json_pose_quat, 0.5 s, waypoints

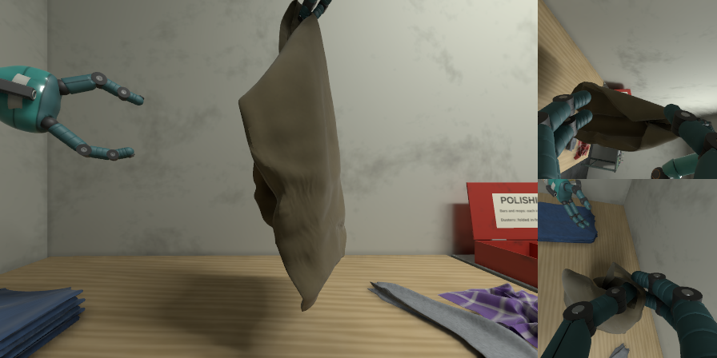R 552 -66 1417, 39 61 -69, 92 -16 37, 0, tips 0 2 143, 12 12 148, -12 18 144. L 538 247 1205, 60 -78 -15, 9 -12 99, 80, tips 0 49 146, 12 -48 147, -12 -47 147. Base. Head 0 0. Camera 198 0 1111, 100 0 0, 0 -100 0
{"right": {"position": [0.552, -0.066, 1.417], "rotation": [0.091, -0.660, -0.642, -0.381], "gripper": 0.000, "thumb": [0.000, 0.002, 0.143], "index": [0.012, 0.012, 0.148], "middle": [-0.012, 0.018, 0.144]}, "left": {"position": [0.538, 0.247, 1.205], "rotation": [0.615, 0.719, 0.243, 0.211], "gripper": 0.080, "thumb": [0.000, 0.049, 0.146], "index": [0.012, -0.048, 0.147], "middle": [-0.012, -0.047, 0.147]}, "base": [0.000, 0.000, 0.000], "head": [-0.002, 0.000]}

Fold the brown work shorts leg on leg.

{"right": {"position": [0.551, -0.072, 1.413], "rotation": [0.183, -0.706, -0.554, -0.401], "thumb": [0.000, 0.028, 0.124], "index": [0.012, -0.017, 0.132], "middle": [-0.012, 0.003, 0.138]}, "left": {"position": [0.533, 0.256, 1.203], "rotation": [0.616, 0.721, 0.240, 0.208], "middle": [-0.012, -0.048, 0.147]}}
